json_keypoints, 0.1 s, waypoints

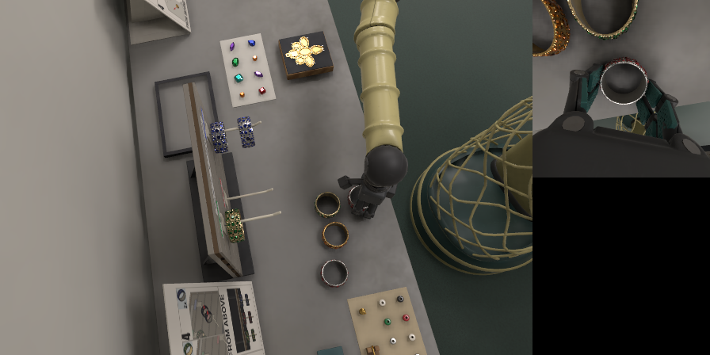R 672 -106 21, 0 1 -100, -68 -73 -1, 68. Base. Camera 994 88 1063, -10 -32 -94, -91 41 -4
{"arm": {"points": [671.8, -107.3, 141.4, 701.5, -74.2, 21.7, 642.0, -138.3, 21.1]}, "base": [0.0, 0.0, 0.000]}

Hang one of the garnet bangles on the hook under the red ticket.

{"arm": {"points": [667.2, -110.8, 172.7, 713.5, -83.9, 57.9, 659.7, -144.3, 50.8]}, "base": [-0.2, 0.0, 0.000]}
